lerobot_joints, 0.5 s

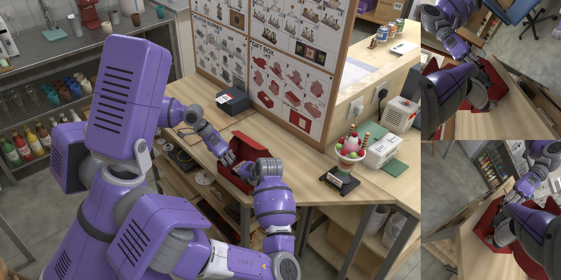R joints 71 31 -45 106 65 -74 -49, 506 -35 890, 35 -1 -94, -7 100 -3, 0, tips 14 37 123, 23 53 125, 4 52 125, -10 43 55. L joints 95 55 -78 106 92 -51 -59, 507 126 894, 35 0 -94, 9 100 3, 24, tips 15 -27 124, 21 -66 125, 4 -66 125, -12 -67 122. Torso joints 414. Base. Camera -83 -570 1800, 46 60 -66, 76 -65 -6
{"right_j1.pos": 70.6, "right_j2.pos": 31.3, "right_j3.pos": -45.3, "right_j4.pos": 106.3, "right_j5.pos": 65.3, "right_j6.pos": -73.7, "right_j7.pos": -48.7, "right_grip.pos": 0, "right_thumb_x.pos": 14.2, "right_thumb_y.pos": 37.4, "right_thumb_z.pos": 123.3, "right_index_x.pos": 22.8, "right_index_y.pos": 52.9, "right_index_z.pos": 124.8, "right_middle_x.pos": 3.8, "right_middle_y.pos": 52.0, "right_middle_z.pos": 124.5, "right_ring_x.pos": -10.4, "right_ring_y.pos": 42.8, "right_ring_z.pos": 55.4, "left_j1.pos": 95.0, "left_j2.pos": 55.0, "left_j3.pos": -77.6, "left_j4.pos": 106.2, "left_j5.pos": 92.4, "left_j6.pos": -50.6, "left_j7.pos": -58.7, "left_grip.pos": 25, "left_thumb_x.pos": 15.3, "left_thumb_y.pos": -27.4, "left_thumb_z.pos": 124.4, "left_index_x.pos": 21.0, "left_index_y.pos": -66.5, "left_index_z.pos": 125.0, "left_middle_x.pos": 4.4, "left_middle_y.pos": -66.4, "left_middle_z.pos": 125.0, "left_ring_x.pos": -12.3, "left_ring_y.pos": -66.5, "left_ring_z.pos": 121.7, "t1.pos": 413.7, "forward.pos": 0.0, "left.pos": 0.0, "turn_left.pos": 0.0}

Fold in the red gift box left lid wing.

{"right_j1.pos": 70.3, "right_j2.pos": 31.2, "right_j3.pos": -45.6, "right_j4.pos": 105.6, "right_j5.pos": 65.2, "right_j6.pos": -73.5, "right_j7.pos": -49.2, "right_grip.pos": 0, "right_thumb_x.pos": 19.6, "right_thumb_y.pos": 71.3, "right_thumb_z.pos": 106.3, "right_index_x.pos": 18.8, "right_index_y.pos": 32.8, "right_index_z.pos": 113.9, "right_middle_x.pos": 4.9, "right_middle_y.pos": 37.1, "right_middle_z.pos": 115.5, "right_ring_x.pos": -10.4, "right_ring_y.pos": 42.8, "right_ring_z.pos": 55.4, "left_j1.pos": 94.9, "left_j2.pos": 54.9, "left_j3.pos": -77.5, "left_j4.pos": 105.9, "left_j5.pos": 92.5, "left_j6.pos": -50.6, "left_j7.pos": -58.9, "left_grip.pos": 10, "left_thumb_x.pos": 15.4, "left_thumb_y.pos": -35.5, "left_thumb_z.pos": 124.3, "left_index_x.pos": 21.0, "left_index_y.pos": -58.7, "left_index_z.pos": 125.2, "left_middle_x.pos": 4.5, "left_middle_y.pos": -58.6, "left_middle_z.pos": 125.0, "left_ring_x.pos": -12.4, "left_ring_y.pos": -56.6, "left_ring_z.pos": 121.7, "t1.pos": 413.5, "forward.pos": 0.1, "left.pos": 0.1, "turn_left.pos": 0.0}
